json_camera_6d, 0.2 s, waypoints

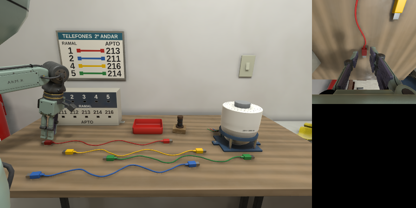R -423 114 672, -24 93 28, 3 29 -96, 32. Base. Camera 362, 1 -96 -29
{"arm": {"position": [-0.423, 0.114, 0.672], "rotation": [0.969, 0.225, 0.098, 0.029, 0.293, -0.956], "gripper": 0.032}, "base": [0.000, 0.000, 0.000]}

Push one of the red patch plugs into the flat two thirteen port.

{"arm": {"position": [-0.421, 0.129, 0.675], "rotation": [0.969, 0.225, 0.098, 0.028, 0.293, -0.956], "gripper": 0.028}, "base": [0.000, 0.000, 0.000]}
